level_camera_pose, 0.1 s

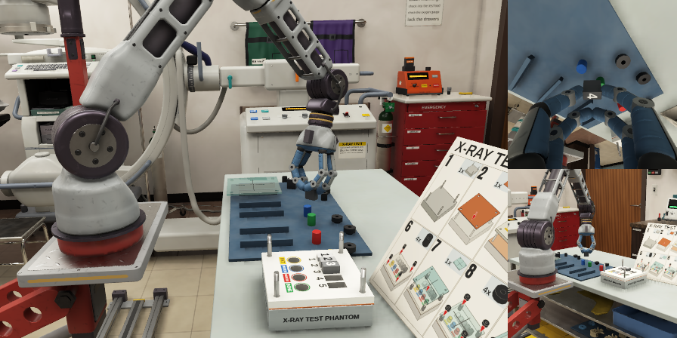R 127 308 956, -19 95 -23, 77 1 -63, 23, tips 18 -19 146, 18 20 146, -18 6 142, -18 -7 142. Base. Camera 405, -1 26 97, 100 3 0
R532577489481595477577501437023t500500500i500500500m500500500r500500500 B500500500

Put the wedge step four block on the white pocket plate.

R531574471484596475586500449008t500511496i500485494m500497499r500503499
